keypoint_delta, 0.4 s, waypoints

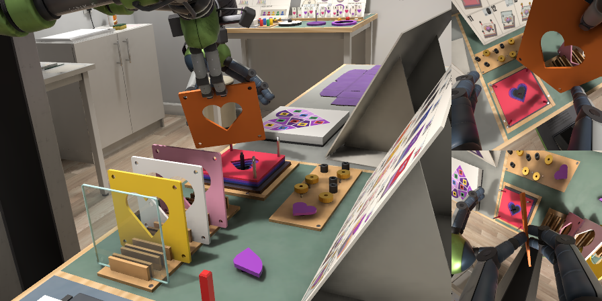R -34 200 817, 11 95 28, -5 29 -96, 0, tips 0 -7 144, 12 8 146, -12 7 146. L -13 266 909, 32 80 -50, -88 6 -47, 126, tips 0 82 141, 12 -81 143, -12 -81 142. Base. Camera 414, -3 36 93, 100 8 0

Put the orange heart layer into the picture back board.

R516501491494476549506482553t500524485i500479489m500478488 L498494514485469477507423402i500500500m500500500 B500500500
